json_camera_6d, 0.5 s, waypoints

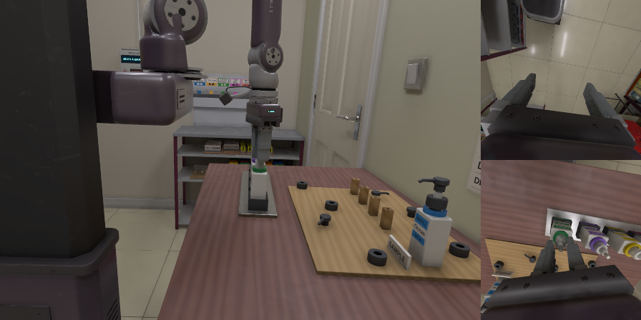R 48 -14 720, -3 97 25, -32 -25 91, 26. L -569 -234 963, -4 97 25, -100 -3 -2, 94. Base. Camera 310, 4 -97 -25
{"right": {"position": [0.048, -0.014, 0.720], "rotation": [-0.946, 0.050, -0.320, -0.323, -0.250, 0.913], "gripper": 0.026}, "left": {"position": [-0.569, -0.234, 0.963], "rotation": [0.010, 0.250, -0.968, -0.999, -0.033, -0.019], "gripper": 0.094}, "base": [0.000, 0.000, 0.000]}

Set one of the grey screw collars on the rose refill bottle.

{"right": {"position": [0.078, -0.025, 0.733], "rotation": [-0.856, 0.101, -0.508, -0.516, -0.233, 0.824], "gripper": 0.026}, "left": {"position": [-0.569, -0.233, 0.963], "rotation": [0.010, 0.250, -0.968, -0.999, -0.034, -0.019], "gripper": 0.094}, "base": [0.000, 0.000, 0.000]}
